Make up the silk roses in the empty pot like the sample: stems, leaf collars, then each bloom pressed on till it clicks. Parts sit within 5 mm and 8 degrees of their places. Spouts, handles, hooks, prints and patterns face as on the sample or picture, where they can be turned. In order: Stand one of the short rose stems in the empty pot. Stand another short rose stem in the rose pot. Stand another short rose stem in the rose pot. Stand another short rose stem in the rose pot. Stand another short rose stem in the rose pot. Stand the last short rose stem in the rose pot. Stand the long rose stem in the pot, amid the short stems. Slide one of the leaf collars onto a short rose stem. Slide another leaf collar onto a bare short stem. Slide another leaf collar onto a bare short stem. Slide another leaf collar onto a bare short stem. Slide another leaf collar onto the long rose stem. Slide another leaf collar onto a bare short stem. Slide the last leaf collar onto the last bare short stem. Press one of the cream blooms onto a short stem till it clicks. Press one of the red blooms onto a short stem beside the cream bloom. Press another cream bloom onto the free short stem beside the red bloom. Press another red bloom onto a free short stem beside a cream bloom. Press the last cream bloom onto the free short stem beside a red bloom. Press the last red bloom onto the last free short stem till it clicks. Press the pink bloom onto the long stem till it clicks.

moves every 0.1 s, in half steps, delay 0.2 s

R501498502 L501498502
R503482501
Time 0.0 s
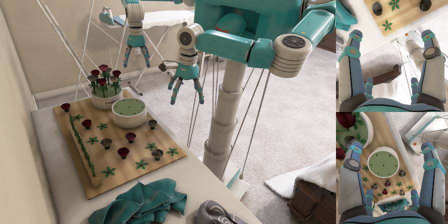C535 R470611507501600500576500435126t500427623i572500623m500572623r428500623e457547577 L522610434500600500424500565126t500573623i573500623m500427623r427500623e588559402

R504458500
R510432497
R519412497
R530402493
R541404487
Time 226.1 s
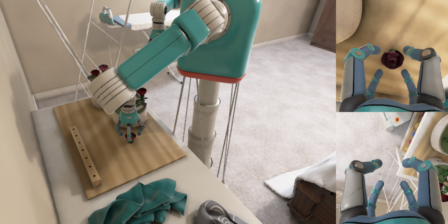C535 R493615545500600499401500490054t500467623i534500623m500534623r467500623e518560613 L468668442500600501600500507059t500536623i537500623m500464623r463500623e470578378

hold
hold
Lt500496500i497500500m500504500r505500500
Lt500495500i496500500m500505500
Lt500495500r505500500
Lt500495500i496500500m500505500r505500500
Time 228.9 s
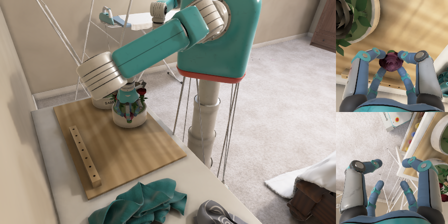C535 R493615545500600499401500490054t500467623i534500623m500534623r467500623e518560613 L467642447500600501600500506036t500524622i525500622m500474622r475500623e464565378

L490430569
L489438576
L489448581
L488462584500502500500
L488474579
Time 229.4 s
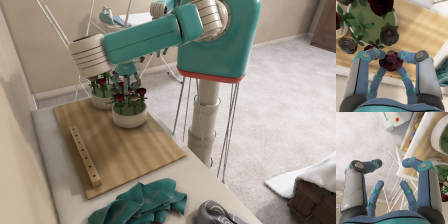C535 R493616545500600499401500490054t500467623i534500623m500534623r467500623e518560613 L464620467500600501600500505036t500524622i525500622m500474622r475500623e453558397

L493488563
L494498544
L498500522
L501498506
hold
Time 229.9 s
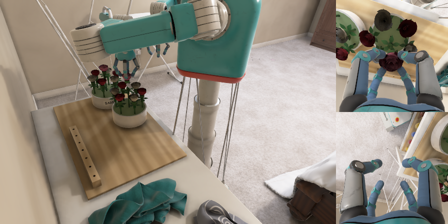C535 R493616545500600499401500490054t500467623i534500623m500534623r467500623e518560613 L461616484500600500600500504036t500524622i525500622m500474622r475500623e451557412

hold
L504516498
L504530495
L503528496
L502518499
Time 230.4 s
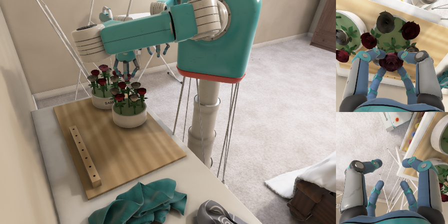C535 R493616545500600499401500490054t500467623i534500623m500534623r467500623e518560613 L461620484500600501600500504036t500524622i525500622m500474622r475500623e451559412

L503514501
L502512499
L502506499
hold
L502498499t500483492m501524489
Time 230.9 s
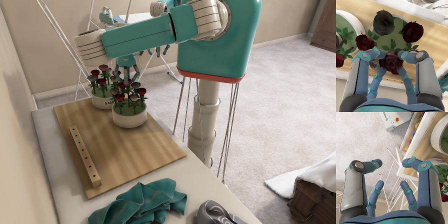C535 R493616545500600499401500490054t500467623i534500623m500534623r467500623e518560613 L461624484500600501600500504036t500524622i525500622m500474622r475500623e452562412

Li478500490m501524489
L502498499m501524489
L502504499m501524489
L502510499m501524489
L502516499t500481491i476500488m501525488r527500486
L501524497t500479489i473500485m501528485r530500483
L503528496497500499500t500477488i470500483m501531483r533500481
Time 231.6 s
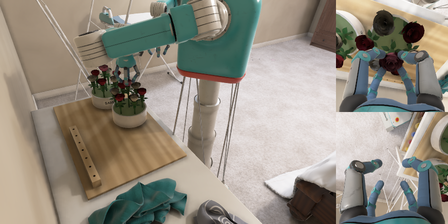C535 R494615545500600499401500490054t500467623i534500623m500534623r467500623e518560613 L461625484500600501600500504036t500524622i525500622m500474622r475500623e452562412

L502530495i468500481m500533481r534500479
L502532495t500477488r534500480
L501528493
L501516493
L501502493
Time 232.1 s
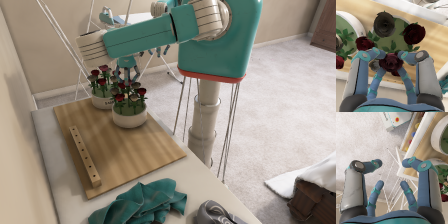C535 R494615545500600499401500490054t500467623i534500623m500534623r467500623e518560613 L462625485499600501600501504036t500523622i525500622m500474622r475500622e452562413

L500492496
L501484497
L502484499t500479490i472500485m500529485r531500483
Lt500484493i478500489m500523489r525500488
hold
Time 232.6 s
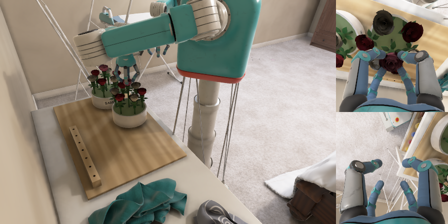C535 R493615545500600499401500490054t500467623i534500623m500534623r467500623e518560613 L461623484500600500600500504035t500523622i525500622m500474622r475500623e451561412

hold
L500504500
L500512500t500487495i483500493m500518493r520500492
Lt500496499i494500498m500506498r507500498
L502502499t500501500i501500500m500499500r499500500
Lt500502500i502500500m500498500r498500500
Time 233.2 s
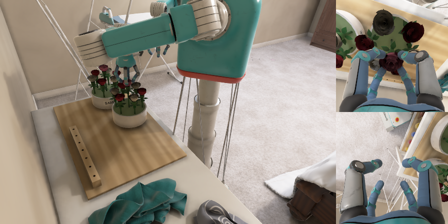C535 R493615545500600499401500490054t500467623i534500623m500534623r467500623e518560613 L461625484500600500600500504036t500524622i525500622m500474622r475500623e452562412

Lt500503500i503500500m500497500r497500500
Lt500504500i503500500m500497500r497500500
Lt500507500i506500500m500494500r493500499
Lt500506500
Lm500497500r496500500
hold
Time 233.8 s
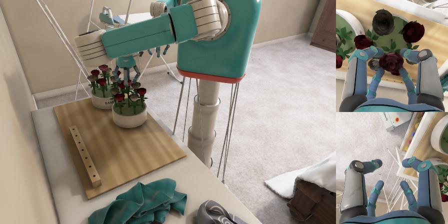C535 R493616545500600499401500490054t500467623i534500623m500534623r467500623e518560613 L461625484500600500600500504051t500532623i532500622m500467623r468500623e452562412

L502496499
L502488499
L501478497
L501464490i500500501
L500452479t500505501i505500501m500495501r495500500
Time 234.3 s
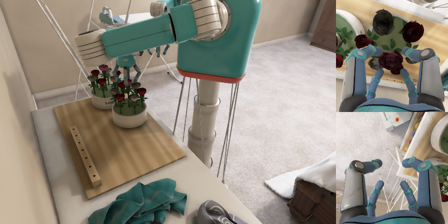C535 R493616545500600499401500490054t500467623i534500623m500534623r467500623e518560613 L461623484500600500600500504054t500534623i534500622m500466623r466500623e451561412

L501444461t500511500i510500500m500490500r490500500
L502440440i510500500
L501442427t500506500i507500500
L503450421m500497500
L501462422
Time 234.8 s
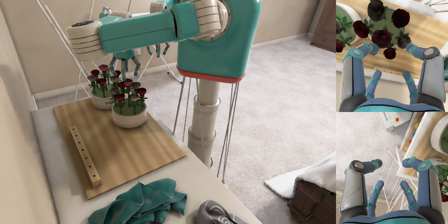C535 R493616545500600499401500490054t500467623i534500623m500534623r467500623e518560613 L461609471500600500600500504073t500544623i543500623m500457623r457500623e452551399

L500474429500500500500
L501488443
L501498461
L503500480
hold
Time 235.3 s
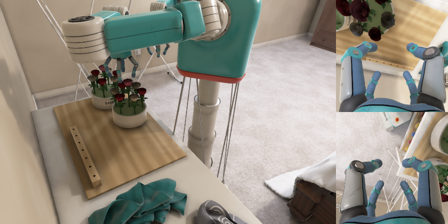C535 R493615544500600499401500490054t500467623i534500623m500534623r467500623e518560613 L461604454500600501600500504074t500544623i544500623m500456623r456500623e458546381

hold
hold
L502500524t500496500i496500500m500504500r504500500
L503506551t500495500i495500500m500505500r505500500
L501520577t500495500i495500500m500505500r505500500
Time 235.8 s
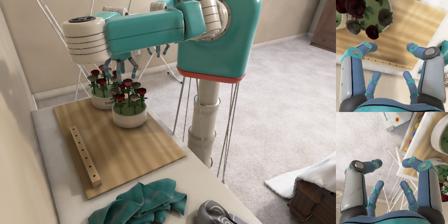C535 R494615544500600499401500490054t500467623i534500623m500534623r467500623e518560613 L461604455500600500600500504073t500544623i544500623m500457623r457500623e457546383

L500532593t500495500i495500500m500505500r505500500
L503538594t500499500i499500500m500501500r501500500
L504538587t500492498i489500498m500511498r511500498
L505532568t500497500i497500500m500503500r503500500
L502522546t500491498i487500497m500512497r513500497
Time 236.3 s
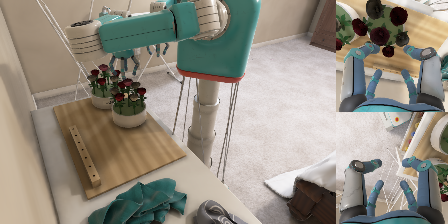C535 R493616545500600499401500490054t500467623i534500623m500534623r467500623e518560613 L461613479500600500600500504060t500537623i537500623m500463623r463500623e451555406

L501510522t500501501i502500501m500498501r498500501
L501502506
Lt500504501
hold
L504498498i501500500
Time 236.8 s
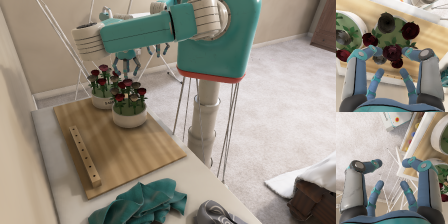C535 R493615545500600499401500490054t500467623i534500623m500534623r467500623e518560613 L461616485500600500600500504054t500534623i533500623m500467623r467500623e450557413

L504510500
L505524502502500499500
L505532502
L502532499
L502524499
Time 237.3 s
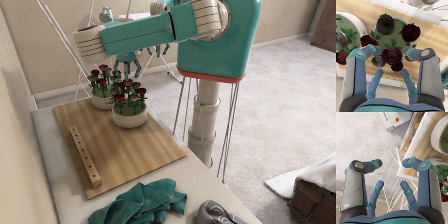C535 R493616545500600499401500490054t500467623i534500623m500534623r467500623e518560613 L462621485500600501600500504056t500535623i535500623m500465623r465500623e451560413

L502512499
L502504499
L502500499
hold
Lt500495500i494500500m500505500r505500500
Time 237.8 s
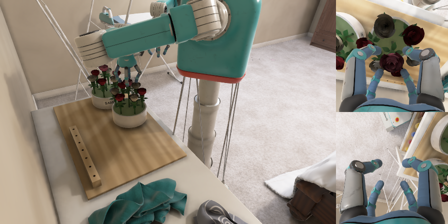C535 R493616545500600499401500490054t500467623i534500623m500534623r467500623e518560613 L462625485500600501600500504056t500535623i535500623m500465623r465500623e452563413

hold
Lt500495500m500505500r505500500
Lt500495500i494500500m500505500r505500500
Lt500495500i494500500m500505500r505500500
Lt500495500i494500500m500505500r506500500
Lt500499500i498500500m500501500r502500500
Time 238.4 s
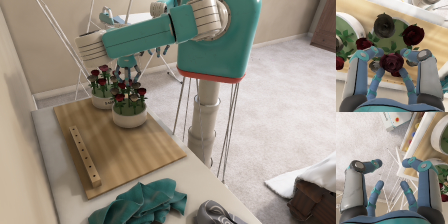C535 R493616545500600499401500490054t500467623i534500623m500534623r467500623e518560613 L462625485500600501600500504044t500528623i528500623m500471623r471500623e452563413

Lt500495498i492500497m500508497r508500497
Lt500491496i486500494m500514494r514500494
Lt500488495i482500492m500518492r518500492
L501498497m500517494
L499498494
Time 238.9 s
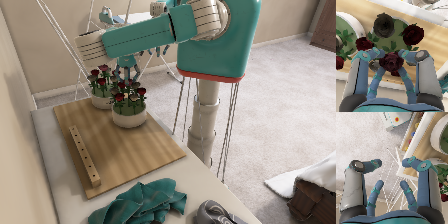C535 R493616545500600499401500490054t500467623i534500623m500534623r467500623e518560613 L462625485500600501600500504038t500525623i525500623m500474623r473500623e452563413

L499498494m500516494
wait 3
Lt500495498i492500497m500508497r509500497
Lt500499500i499500500m500501500r501500500
Lt500502500i501500500m500499500r499500500
Lt500503500i502500500m500497500r497500500
Lt500504500i503500500m500497500r497500500
Lt500505500i507500500m500494500r495500500
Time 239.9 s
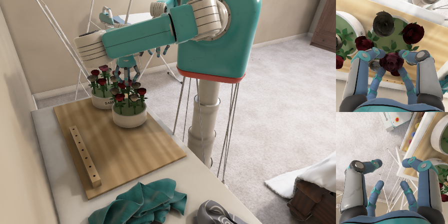C535 R493616545500600499401500490054t500467623i534500623m500534623r467500623e518560613 L462625484500600501600500504042t500528623i527500623m500472623r471500623e452562412

L502498499m500496500
Lt500503500m500497500
Li502500500
hold
L502492499
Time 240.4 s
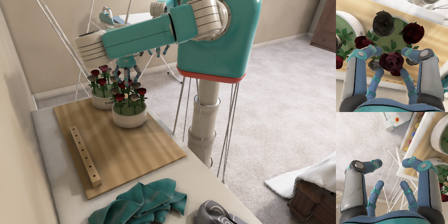C535 R493616545500600499401500490054t500467623i534500623m500534623r467500623e518560613 L462625484500600501600500504052t500533623i534500623m500467623r467500623e452562412

L502484499
L502472495
L501458486
L502446470t500509500i508500500m500491500r492500500
L502440449t500511500i510500500m500489500r489500500
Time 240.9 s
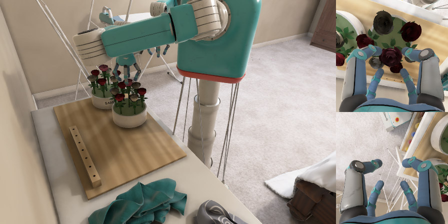C535 R493616545500600499401500490054t500467623i534500623m500534623r467500623e518560613 L462620483500600501600500504053t500533623i534500623m500467623r466500623e451559410

L500440432
L499446423
L500456420i503500500
L501468422
L501480434i501500500
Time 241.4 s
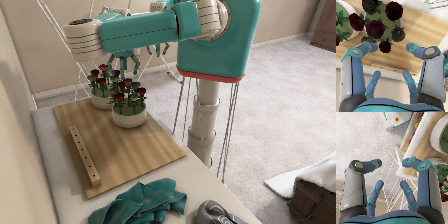C535 R493616545500600499401500490054t500467623i534500623m500534623r467500623e518560613 L461606465500600501600500504074t500544623i543500623m500456623r456500623e453549392

L501494452
L500500470
L501500488
hold
hold
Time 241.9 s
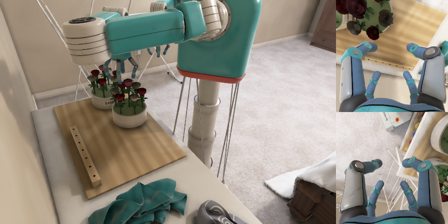C535 R493616545500600499401500490054t500467623i534500623m500534623r467500623e518560613 L461604453500600501600500504074t500544623i544500623m500456623r456500623e458546380

hold
L502500524t500495500i495500500m500505500r505500500
L503504551
L503518578t500495500i495500500m500505500r505500500
L503532594t500495500i495500500m500505500r505500500
L504540596t500499500i498500500m500502500r502500500
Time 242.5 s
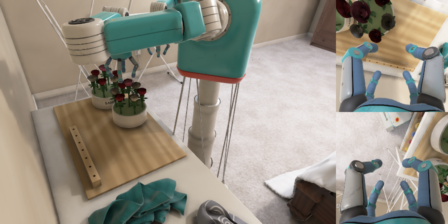C535 R494615544500600499401500490054t500467623i534500623m500534623r467500623e518560613 L461605459500600501600500504068t500541623i541500623m500459623r459500623e456548386

L505538588t500495500i492500499m500507499r508500499
L505530568t500498500i497500500m500503500r503500500
L505522547t500496499i494500499m500506499r506500499
L502510521t500500501i501500500m500499500r499500500
L501502506t500501500m500499500
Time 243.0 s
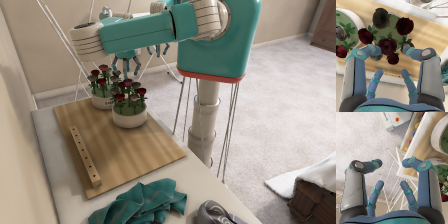C535 R493616545500600499401500490054t500467623i534500623m500534623r467500623e518560613 L462615483500600500600500504056t500535623i534500623m500465623r466500623e451558412

hold
hold
L504510498
L504524498500502500500
L502532499
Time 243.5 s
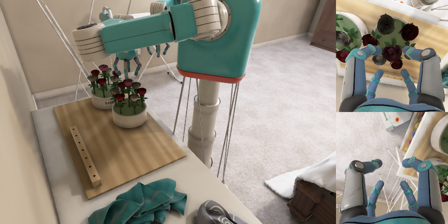C535 R493615545500600499401500490054t500467623i534500623m500534623r467500623e518560613 L462617485500600501600500504057t500536623i535500623m500465623r465500623e451558413

L502532499
L502524499
L502514499
L502506499
hold
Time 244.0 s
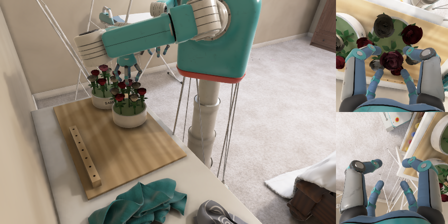C535 R493616545500600499401500490054t500467623i534500623m500534623r467500623e518560613 L462625485500600501600500503057t500536623i535500623m500465623r465500623e452563413

hold
Lt500496500i496500500m500503500r504500500
Lm500504500
Lt500495500i496500500r505500500
Lt500496500i496500500m500504500r504500500
Lt500496500i496500500m500504500r504500500
